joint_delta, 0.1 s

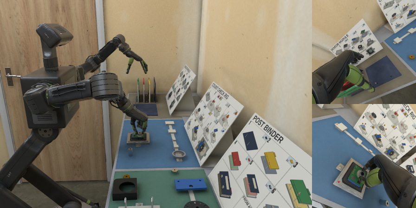R joints 109 27 -115 124 -124 72 -75, 432 -54 48, -1 0 -100, 100 3 -1, 7, tips 15 31 124, 16 62 125, 7 44 65, -9 41 57, -21 41 52. L joints 97 81 -58 113 86 -93 31, 412 384 264, 1 0 -100, -100 0 -1, 96, tips 15 12 123, 21 -106 124, 4 -106 125, -13 -107 122, -28 -104 102. Torso joints 372. Base. Camera 446 -1166 565, 6 95 -32, 100 -6 1

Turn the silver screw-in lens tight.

R490409522444593657718493t502511496i502488497m500501498r499501499l500500500 L501499501499500498501500 B500500500
